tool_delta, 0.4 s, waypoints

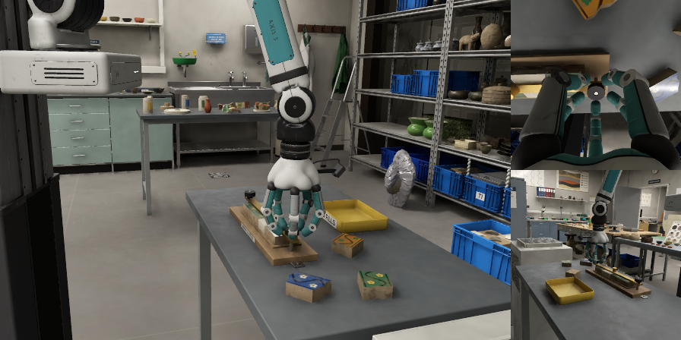R 81 329 883, -1 100 0, -62 -1 -78, 39, tips 0 -28 147, 26 -9 146, 16 22 147, -17 22 146, -27 -8 147. Base. Camera 397, 0 23 97, 100 -2 0

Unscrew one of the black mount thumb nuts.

R501500500501500592489t500507500i493502501m497497500r504495501l506502500 B500500500
